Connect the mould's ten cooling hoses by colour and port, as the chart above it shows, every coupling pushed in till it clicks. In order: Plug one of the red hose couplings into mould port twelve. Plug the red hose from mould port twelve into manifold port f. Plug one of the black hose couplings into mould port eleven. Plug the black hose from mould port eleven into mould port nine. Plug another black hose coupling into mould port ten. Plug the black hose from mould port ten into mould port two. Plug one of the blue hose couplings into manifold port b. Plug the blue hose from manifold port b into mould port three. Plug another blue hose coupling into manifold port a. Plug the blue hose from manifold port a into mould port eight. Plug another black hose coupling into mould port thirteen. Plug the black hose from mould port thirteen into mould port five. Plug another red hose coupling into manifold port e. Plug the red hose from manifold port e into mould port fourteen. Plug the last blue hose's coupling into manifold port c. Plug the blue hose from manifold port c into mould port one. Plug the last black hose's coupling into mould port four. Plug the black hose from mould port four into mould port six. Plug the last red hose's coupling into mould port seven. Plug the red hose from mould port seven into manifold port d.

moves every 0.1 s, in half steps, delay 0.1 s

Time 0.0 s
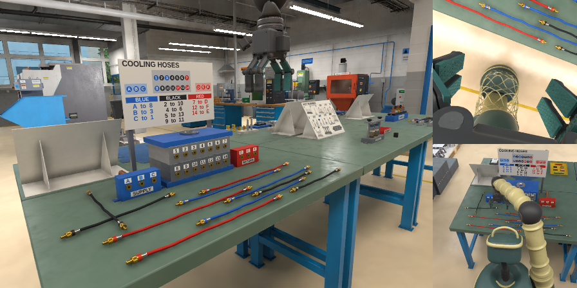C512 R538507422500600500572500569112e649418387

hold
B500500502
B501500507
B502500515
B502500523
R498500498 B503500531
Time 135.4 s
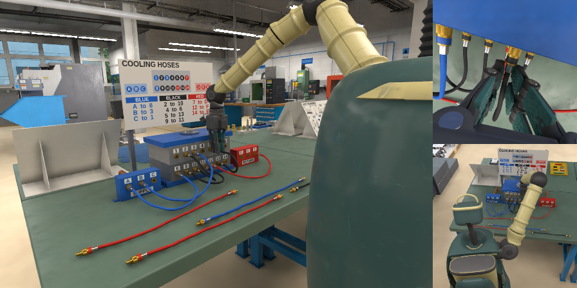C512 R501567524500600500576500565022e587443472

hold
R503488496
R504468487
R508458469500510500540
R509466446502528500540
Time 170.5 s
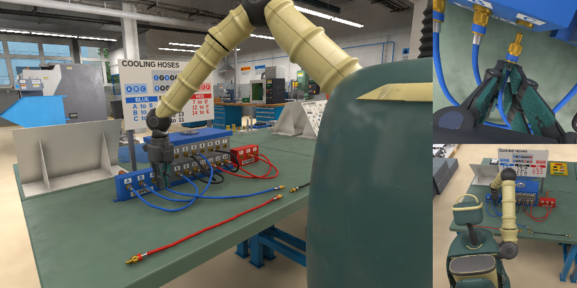C512 R452586474498600502576500565009e538447448

hold
R500500502
R499498504498500498500
R495498507496500497500
R493498509496500497500
R491500511
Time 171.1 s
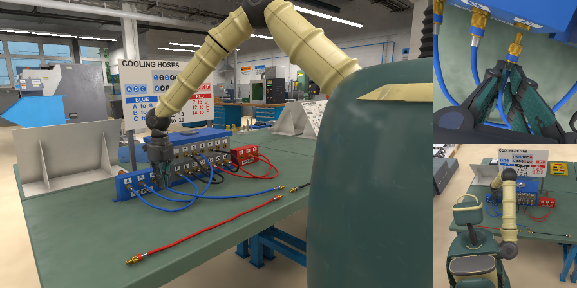C512 R451586475500600500576500565009e538448449

R491500509
R489498511
R488500514
R486500516
R484500518
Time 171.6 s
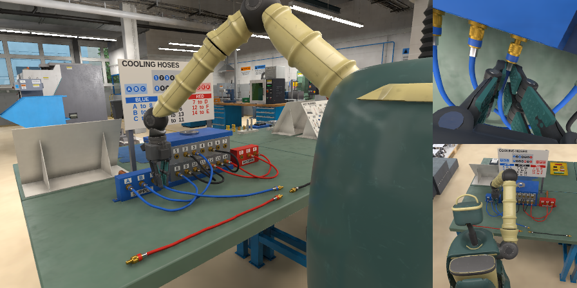C512 R449586477501600499576500565009e537450452

R481500523
hold
R490500513
R497500504
R500500500
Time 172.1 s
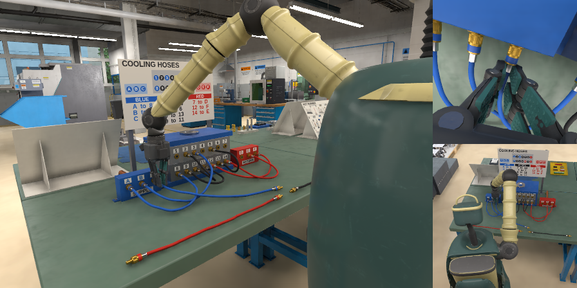C512 R448586478501600499576500565009e536452453

hold
R500498500
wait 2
R500498500502500502514
R500498500502500502512
hold
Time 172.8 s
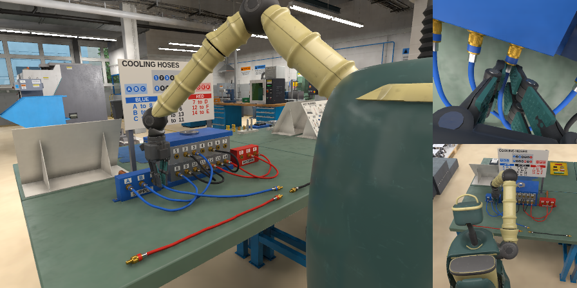C512 R448586478500600500576500565016e536451452

R500500498
R500494498
R505472493
R517448492500506500500
R543432493500524500500
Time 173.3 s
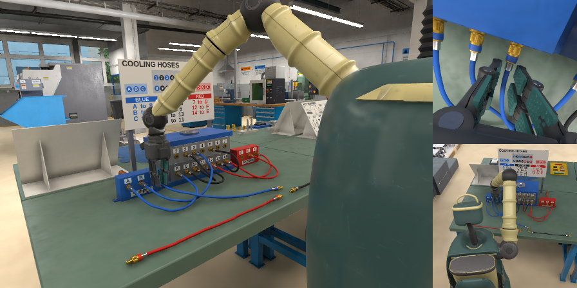C512 R449582478500600500576500565021e539447449

R568432494500540500540
R584438498500550500540e565436458
R595446502500554500540e567440455
R603456503500556498524e564442450
R609464503500556498500
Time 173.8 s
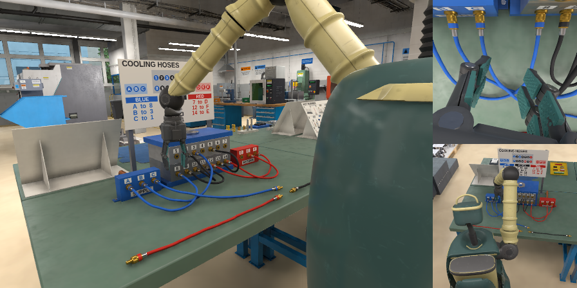C512 R466567477499600501594501535063e553433440

R609474505500556498500
R611484504500558498500
R613494504502558498500
R611504502502556498500
R609516503500556498500e524482463
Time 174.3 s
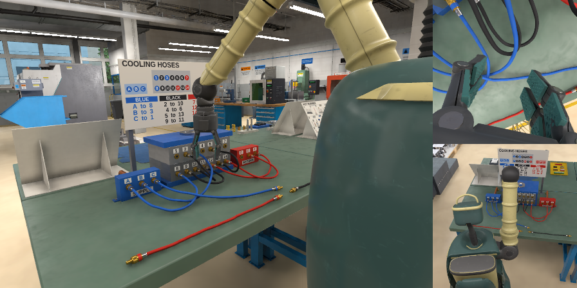C512 R496561479499600502598501483064e567421426

R607532505500556498500e513490474
R601546506501556496500e496496482
R597556502501558496500e483502492
R595558502500556498500e478506501
R595558502500556498500e477510509
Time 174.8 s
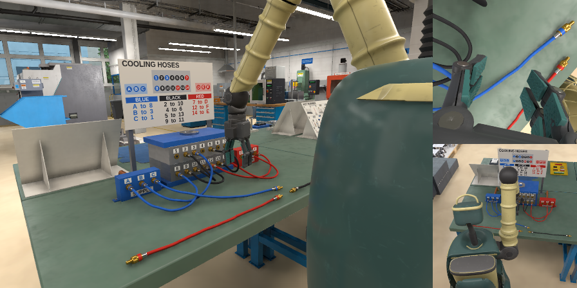C512 R523570480501600502576500436064e570419420

R591556503502554498500e480512517
R581550502502548498500e483512522
R563538502502536498500e487512522
R544526501500524498500e490508517
R522512499500512498500e493506507
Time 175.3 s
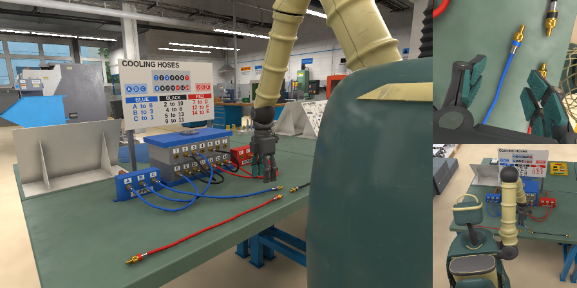C512 R546584481502600501540500409064e567421426

Re494502501
hold
R500500500
R500506500500500500462
R500522504500498500500
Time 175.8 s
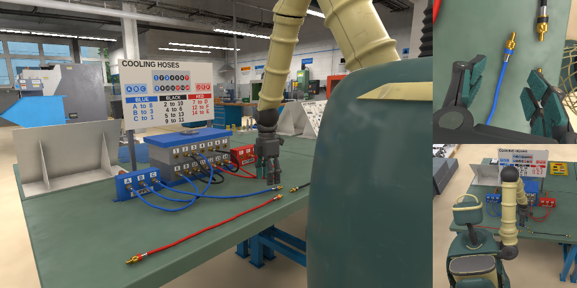C512 R549586481503600501535500406064e566422427

R503536506500494500500
R502542504
R500538500
R500528498502498500500
R500518498
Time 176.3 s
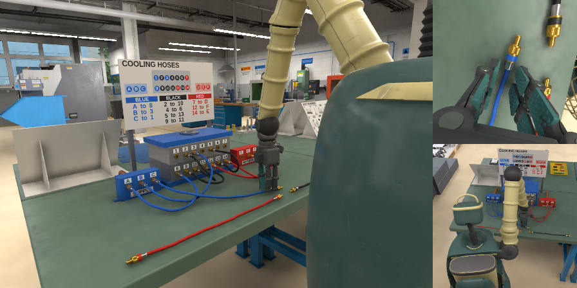C512 R549594482503600501538499407026e563426436

R500508500500500500500
R500504500500500500490
R500504500500500500490
R500504500500500500490
R500504500500500498492
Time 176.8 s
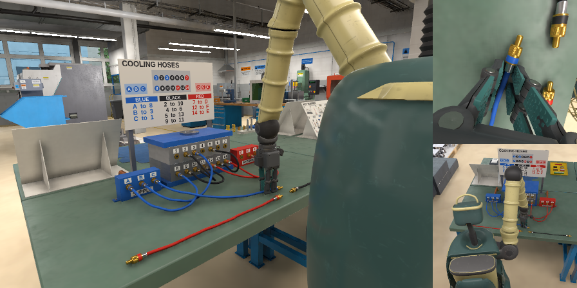C512 R549596482503600501539500408016e563427438

R498504500500500498492
R498502500500500500495
R500504500502500500495
R498502498502500500495
R500502500
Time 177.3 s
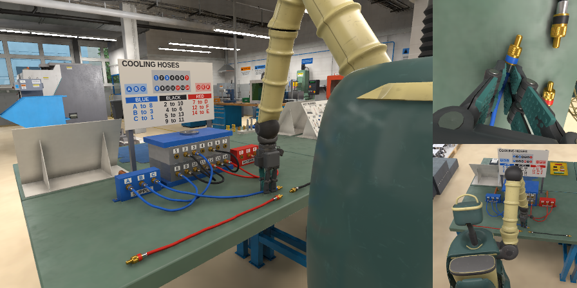C512 R549596482503600501539500408009e562428438

hold
R500502500
R500502500500500498500
hold
hold
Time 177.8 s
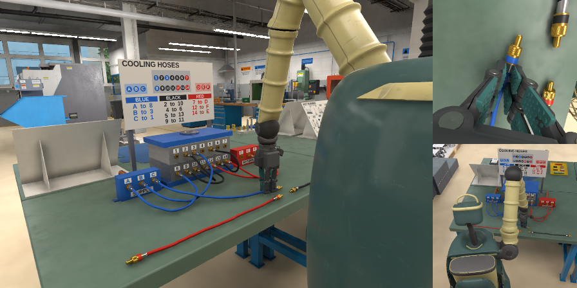C512 R549596482503600501539500408009e562428438

R494482501500496500500
R484460502500488500500
R470440502500470500500e525472455
R458436501500456500500e533472458
R446440505500450500500e532478468
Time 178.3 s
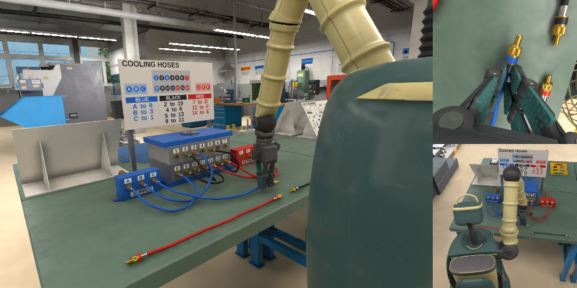C512 R545589482503600502548500413009e565424432

R438448508500448500500e528484480
R434450506500448500500e525490491
R432452504500450500500
R432452504500450502500
R432454504498448502500
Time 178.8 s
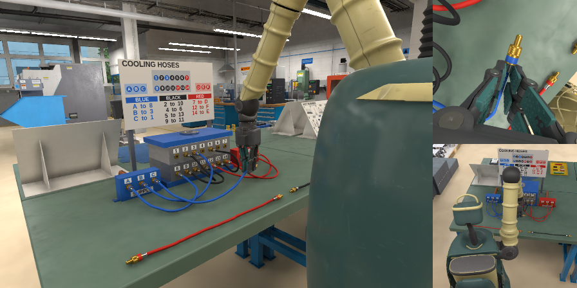C512 R529575483503600503583500444009e572420426

R432456504498448502500
R430460505500450500500
R426466505500450500500
R422472506500448500500e507514541
R422478506498448502500e504518548
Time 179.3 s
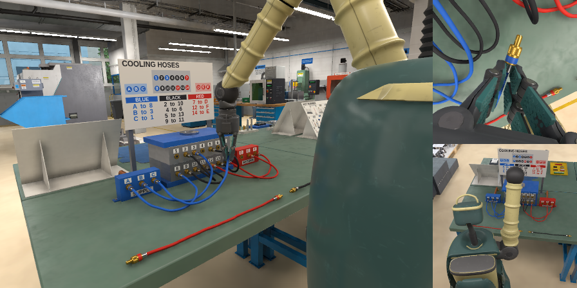C512 R511563484501600503599499489009e576420430

R422484506498448502500e494522549
R420492506500450502500e486526548
R416494506500450502500e480530549
R418498506500448500500e474532552
R423504510500450500500
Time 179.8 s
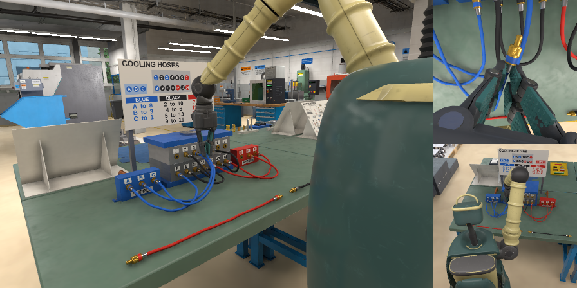C512 R489560486499600503593500536009e573427442

R434520516500460502500
R446534521500470502500
R466534520500484502500
R482528516
R493514507
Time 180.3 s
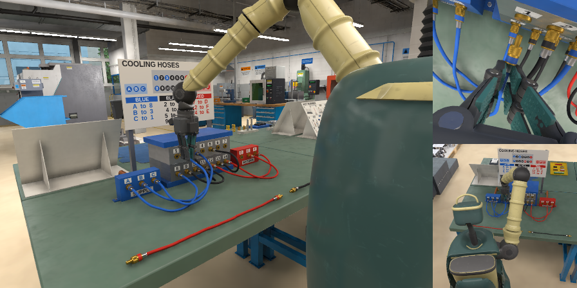C512 R473565491499600502576500565009e564436454

hold
R500498498
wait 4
R500500498
hold
hold
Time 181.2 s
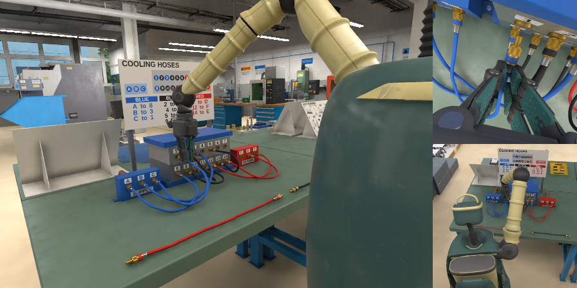C512 R472567491498600502576500565009e562437455

hold
R496498502498498498500
R493496507
R491498509498500498500
R493500509
R491498509
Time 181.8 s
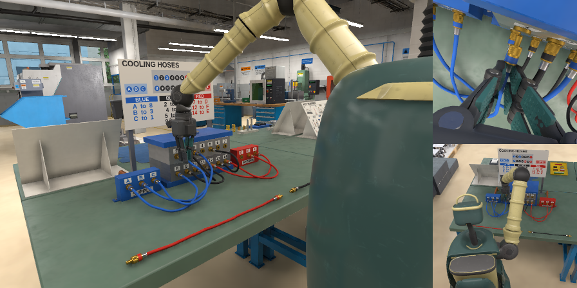C512 R471567493500600500576500565009e561439457

R489498511
R489500511
R488500514
R484500514
R482500516
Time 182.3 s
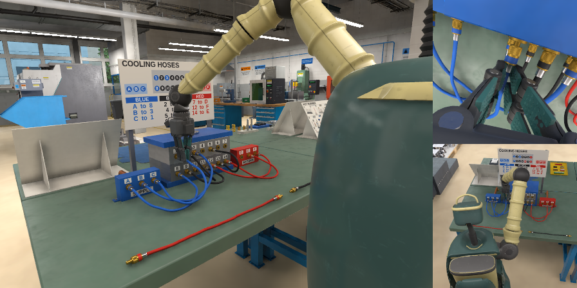C512 R469567495500600500576500565009e560440458

R486500514
hold
R495498505
R498498498
R500498496
